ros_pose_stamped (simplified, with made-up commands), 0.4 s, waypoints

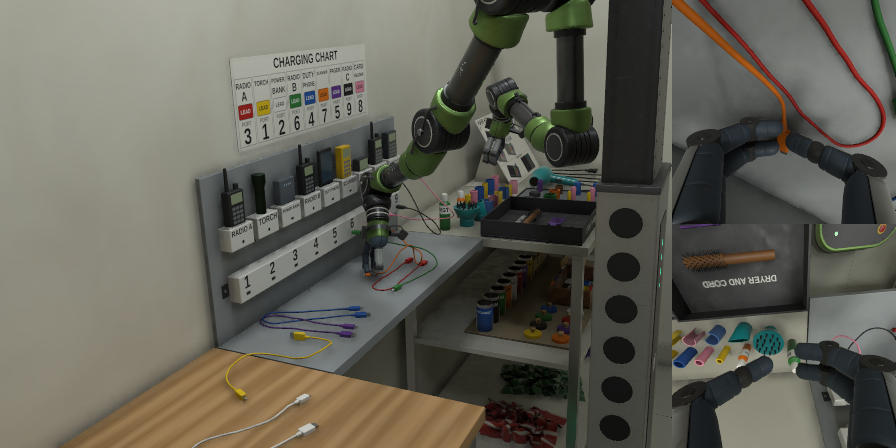R 339 -490 218, 23 1 -97, 0 100 1, 21, tips 0 -19 129, 12 19 131, -12 19 131. L 512 10 9, 14 9 -99, -63 77 -2, 4, tips 0 10 127, 12 -10 130, -12 -11 132. Base. Camera -281 1555 646, 48 -83 -27, -87 -49 -6
right_pose: {position: {x: 0.3390, y: -0.4898, z: 0.2176}, orientation: {x: 0.000, y: 0.994, z: 0.003, w: 0.113}}
right_gripper: {position: 0.0207}
right_thumb: {thumb_x: 0.0000, thumb_y: -0.0193, thumb_z: 0.1291}
right_index: {index_x: 0.0115, index_y: 0.0186, index_z: 0.1306}
right_middle: {middle_x: -0.0115, middle_y: 0.0185, middle_z: 0.1309}
left_pose: {position: {x: 0.5123, y: 0.0096, z: 0.0085}, orientation: {x: -0.336, y: 0.938, z: 0.017, w: 0.080}}
left_gripper: {position: 0.0035}
left_thumb: {thumb_x: 0.0000, thumb_y: 0.0101, thumb_z: 0.1274}
left_index: {index_x: 0.0115, index_y: -0.0096, index_z: 0.1302}
left_middle: {middle_x: -0.0115, middle_y: -0.0114, middle_z: 0.1317}
base: {forward: 0.0000, left: 0.0000, turn_left: 0.000}

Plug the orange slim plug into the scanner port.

right_pose: {position: {x: 0.3382, y: -0.4896, z: 0.2178}, orientation: {x: 0.000, y: 0.993, z: 0.003, w: 0.114}}
right_gripper: {position: 0.0209}
right_thumb: {thumb_x: 0.0000, thumb_y: -0.0190, thumb_z: 0.1293}
right_index: {index_x: 0.0115, index_y: 0.0188, index_z: 0.1305}
right_middle: {middle_x: -0.0115, middle_y: 0.0185, middle_z: 0.1308}
left_pose: {position: {x: 0.4951, y: 0.0027, z: 0.0842}, orientation: {x: -0.210, y: 0.973, z: -0.022, w: 0.090}}
left_gripper: {position: 0.0000}
left_thumb: {thumb_x: 0.0000, thumb_y: 0.0058, thumb_z: 0.1256}
left_index: {index_x: 0.0115, index_y: -0.0065, index_z: 0.1284}
left_middle: {middle_x: -0.0115, middle_y: -0.0049, middle_z: 0.1276}
base: {forward: -0.0001, left: 0.0000, turn_left: 0.000}
